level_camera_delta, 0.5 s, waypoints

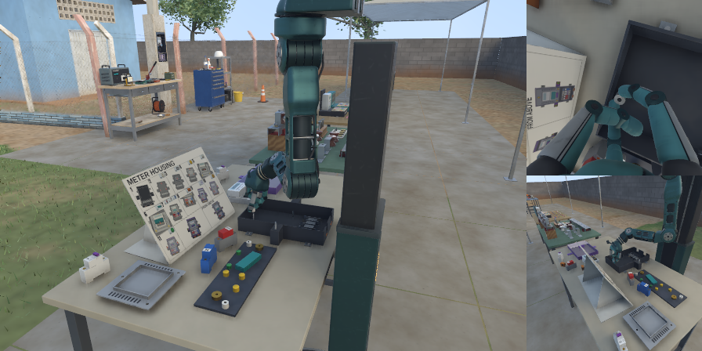R -50 587 1274, -24 96 17, 78 29 -55, 25, tips 0 29 106, 14 8 153, -14 8 153. Base. Camera 646, 0 34 94, 100 0 0

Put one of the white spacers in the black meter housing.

R502504502500500500485t500500500i491494496m510494495 B500500500
